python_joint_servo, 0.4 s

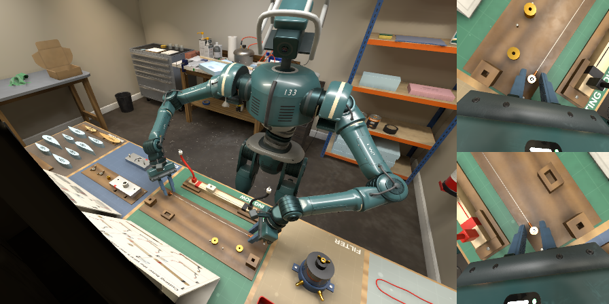R joints 40 65 -60 95 -90 56 -50, 458 -295 36, 19 43 -88, 93 -37 1, 27. L joints 52 45 -75 102 -111 55 -15, 458 111 36, 18 -44 -88, -92 -38 1, 27. Torso joints 489. Base. Camera 857 238 740, -68 -40 -62, -52 86 1
right.servo_j([0.703, 1.130, -1.041, 1.659, -1.566, 0.972, -0.869])
right.gripper.move(0.027)
left.servo_j([0.901, 0.789, -1.302, 1.779, -1.933, 0.966, -0.266])
left.gripper.move(0.027)
torso.move(0.489)
base.move(0.000, 0.000, 0.000)

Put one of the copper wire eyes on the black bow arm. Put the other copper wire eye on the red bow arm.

right.servo_j([0.703, 1.128, -1.041, 1.658, -1.568, 0.971, -0.867])
right.gripper.move(0.000)
left.servo_j([0.901, 0.787, -1.301, 1.777, -1.934, 0.966, -0.267])
left.gripper.move(0.000)
